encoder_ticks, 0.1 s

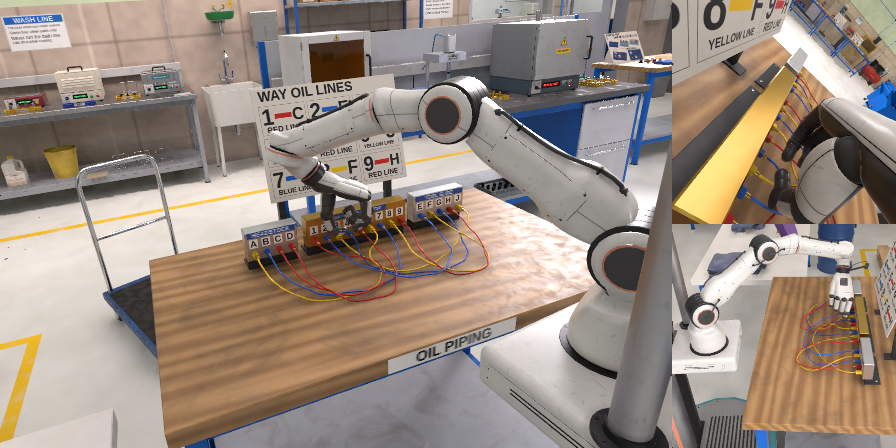R joints -26 50 61 -70 116 85, 677 158 70, -8 -5 -100, -8 -100 5, 3, tips 24 49 155, 25 85 157, 9 61 101, -14 58 88, -31 56 80. Torso joints 530. Base. Camera -292 678 590, 82 -41 -41, -47 -88 -6
1755,2621,2737,1248,3369,3018,3,24,49,155,25,85,157,9,61,101,-14,58,88,-31,56,80,530,0,0,2048

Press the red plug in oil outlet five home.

1784,2581,2801,1262,3325,3030,2,24,50,154,25,85,157,9,61,104,-14,58,91,-30,56,81,530,0,0,2048
